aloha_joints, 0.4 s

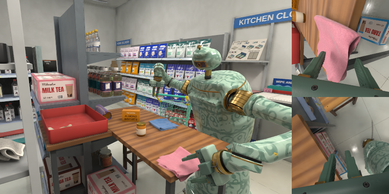R joints 144 94 -88 138 -139 156 69, 360 -396 111, 7 -11 -99, -100 -2 -7, 21. L joints 149 91 -137 95 163 -73 27, 529 405 4, 32 -74 -59, -19 56 -80, 64. Torso joints 110. Base. Camera 850 882 374, -30 -93 -20, -95 30 2
[2.603, 1.584, -2.394, 1.662, 2.840, -1.271, 0.468, 0.58, 2.515, 1.635, -1.532, 2.416, -2.433, 2.727, 1.200, 0.19, 0.110, 0.000, 0.000, 0.000]

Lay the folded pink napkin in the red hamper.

[2.582, 1.546, -2.402, 1.672, 2.848, -1.214, 0.444, 0.61, 2.515, 1.635, -1.532, 2.416, -2.432, 2.727, 1.200, 0.19, 0.110, 0.000, 0.000, 0.000]
